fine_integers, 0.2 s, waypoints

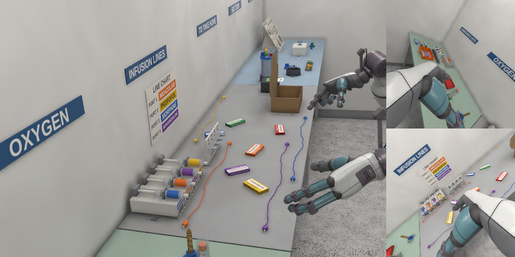R 505 -403 337, 49 71 -51, 67 -68 -29, 83, tips 21 -14 152, 22 125 154, 9 54 93. L 637 268 381, 75 -49 -44, -46 -87 18, 119, tips 21 13 152, 30 -130 154, 6 -130 154. Base. Camera 734 1191 907, 16 -91 -38, -99 -14 -7
50519,-40286,33690,-21988,-6959,-10380,8265,2141,-1358,15192,2185,12470,15435,865,5426,9298,63742,26780,38052,23260,-4430,13636,11900,2134,1348,15194,2995,-12955,15362,580,-13006,15449,0,0,0

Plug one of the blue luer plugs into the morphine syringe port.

53200,-37875,31690,-22067,-8666,-9096,7121,2141,-458,15292,2185,11570,15435,832,5484,9292,63804,26761,38016,23271,-4434,13630,11900,2134,1348,15195,2995,-12955,15362,580,-13005,15449,-24,21,2
